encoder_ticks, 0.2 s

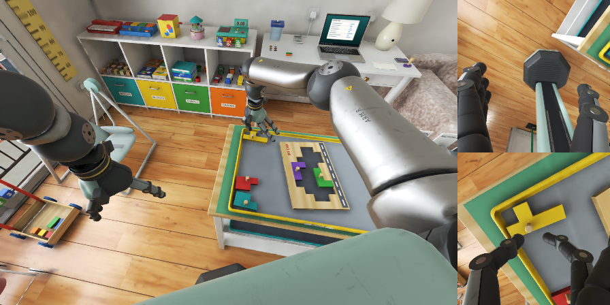R joints 89 18 -118 45 -70 12 -104, 691 -286 78, 4 -11 -99, -72 -69 5, 26, tips 0 -23 145, 23 102 129, 0 21 146, -23 103 129. L joints 124 42 -112 138 -72 18 -86, 373 175 255, 0 0 -100, 0 -100 0, 126, tips 0 76 145, 23 -74 147, 0 -74 147, -23 -74 147. Torso joints 735. Base. Camera 129 -18 693, 59 -15 -79, -25 -97 0
3066,2257,711,2563,1250,2184,867,26,0,-23,145,23,102,129,0,21,146,-23,103,129,3464,2523,770,3618,1224,2251,1069,126,0,76,145,23,-74,147,0,-74,147,-23,-74,147,735,0,0,2048

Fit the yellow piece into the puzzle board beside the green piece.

3054,2233,701,2524,1260,2192,856,27,0,-23,145,23,102,129,0,21,146,-23,102,129,3464,2523,770,3618,1225,2251,1069,126,0,76,145,23,-74,147,0,-74,147,-23,-74,147,735,0,0,2048
